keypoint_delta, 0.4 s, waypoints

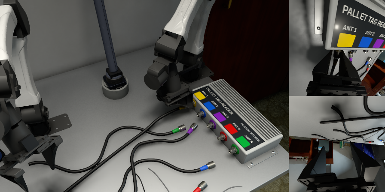R -254 620 346, 46 79 -41, 57 9 82, 75. L 159 713 677, 27 93 -24, 44 -34 -83, 24. Camera 747, 0 70 71, 100 0 0

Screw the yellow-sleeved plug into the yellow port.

R500500500 L504501491496506512499500505
